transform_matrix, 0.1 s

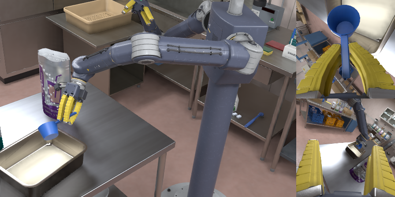R 410 -252 470, 15 98 -15, 91 -7 41, 110. L 769 263 220, 35 62 -70, -41 -58 -71, 14. Camera 713 1539 1163, -18 -82 -54, -98 17 7
right matrix: -0.388 0.910 0.146 0.410 0.195 -0.074 0.978 -0.252 0.901 0.408 -0.148 0.470; gripper: 0.110
left matrix: 0.843 -0.406 0.352 0.769 -0.536 -0.577 0.617 0.263 -0.048 -0.709 -0.704 0.220; gripper: 0.014

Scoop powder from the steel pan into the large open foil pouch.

right matrix: -0.388 0.910 0.146 0.410 0.194 -0.074 0.978 -0.252 0.901 0.408 -0.148 0.470
left matrix: 0.762 -0.537 0.362 0.786 -0.627 -0.474 0.618 0.280 -0.160 -0.698 -0.698 0.222; gripper: 0.000
